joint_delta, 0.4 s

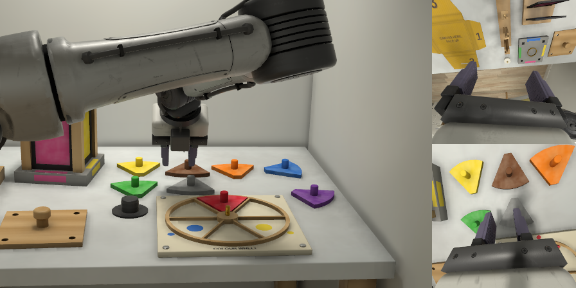R joints 30 103 -48 110 -104 44 38, 416 -601 67, 48 -14 -87, -28 -96 0, 36. L joints 123 7 -99 90 -57 85 48, 443 -68 288, 1 -2 -100, -52 -85 1, 94. Torso joints 285. Camera -666 -247 420, 89 -35 -28, -36 -93 3

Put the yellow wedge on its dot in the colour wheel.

R548293620351566648147500 L500500500501500499501500
